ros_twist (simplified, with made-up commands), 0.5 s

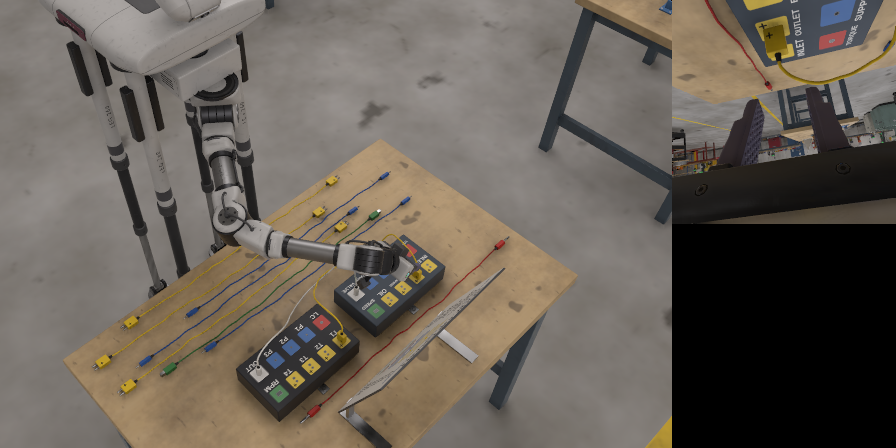R 872 102 169, 0 72 -69, -100 0 0, 39. Base. Camera 1511 -815 1649, -45 45 -77, 70 71 1

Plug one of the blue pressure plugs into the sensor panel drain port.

twist: {linear: {x: -0.174, y: 0.102, z: 0.101}, angular: {x: 0.08, y: -0.22, z: -0.09}}
gripper: {position: 0.039}
cmd_vel: {linear: {x: 0.000, y: 0.000}, angular: {z: 0.000}}
